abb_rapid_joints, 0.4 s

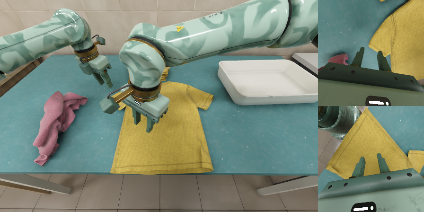R joints 129 9 -103 105 -91 81 102, 427 46 107, -5 12 -99, 56 83 7, 35. L joints 107 38 -84 79 126 -109 48, 638 224 91, 6 -9 -99, -47 -88 5, 38. Torso joints 170. Base. Head 0 49. Camera 225 0 418, 66 0 -75, 0 -100 0
T_ROB_R: MoveAbsJ [129.2,8.5,-103.5,105.4,-91.5,81.1,101.6], vmax, fine, tool0;
T_ROB_R: g_MoveTo 35.4;
T_ROB_L: MoveAbsJ [107.2,37.8,-84.0,79.2,125.5,-109.0,48.5], vmax, fine, tool0;
T_ROB_L: g_MoveTo 38.4;
Set_torso [169.9];
Set_base [0.0,0.0,0.0];
Set_head [0.0,48.8];

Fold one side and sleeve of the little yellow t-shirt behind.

T_ROB_R: MoveAbsJ [130.3,-3.5,-103.4,102.9,-91.5,80.6,97.5], vmax, fine, tool0;
T_ROB_R: g_MoveTo 32.4;
T_ROB_L: MoveAbsJ [108.1,34.4,-88.2,75.3,125.6,-109.3,61.1], vmax, fine, tool0;
Set_base [-0.1,0.0,0.0];
Set_head [-0.1,48.8];
